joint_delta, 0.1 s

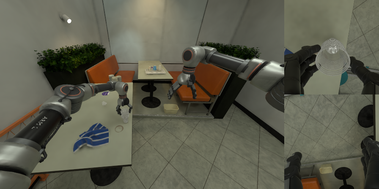R joints 108 25 -98 61 -75 97 126, 649 -166 363, 0 0 -100, 0 100 0, 126, tips 0 -75 145, 23 74 147, 0 74 147, -23 74 147. L joints 93 20 -120 42 -67 73 -61, 721 238 123, 0 2 -100, 19 -98 -2, 65, tips 0 44 145, 23 -31 147, 0 -39 147, -23 -31 147. Torso joints 675. Base. Camera 139 11 677, 84 11 -53, 13 -99 0

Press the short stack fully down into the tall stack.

Rt500500500i500500500m500500500r500500500 L500500500500500500500496t500497500i500502500m500501500r500501500 B500500500
